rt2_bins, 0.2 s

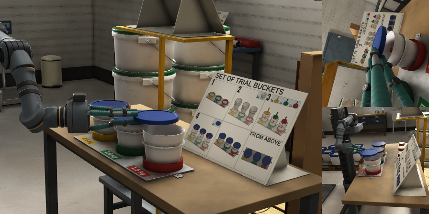R 377 -734 175, 88 -47 2, -40 -77 -49, 20. Base. Camera -442 -2096 606, 54 80 -25, 83 -56 2

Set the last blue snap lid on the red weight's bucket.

0 134 126 114 128 128 128 232 128 128 128
